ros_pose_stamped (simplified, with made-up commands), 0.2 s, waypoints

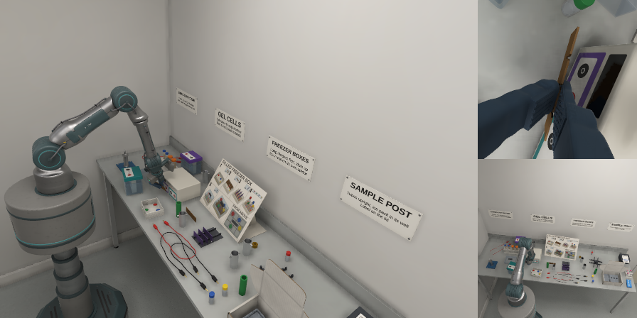R 567 50 914, 27 31 -91, 92 19 34, 1. Base. Camera -14 -1431 1920, 55 70 -45, 81 -58 8
pose: {position: {x: 0.5667, y: 0.0498, z: 0.9137}, orientation: {x: 0.601, y: 0.771, z: 0.211, w: 0.009}}
gripper: {position: 0.0010}
base: {forward: 0.0000, left: 0.0000, turn_left: 0.000}

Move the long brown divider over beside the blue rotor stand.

pose: {position: {x: 0.5600, y: 0.0491, z: 0.9478}, orientation: {x: 0.601, y: 0.771, z: 0.210, w: 0.008}}
gripper: {position: 0.0000}
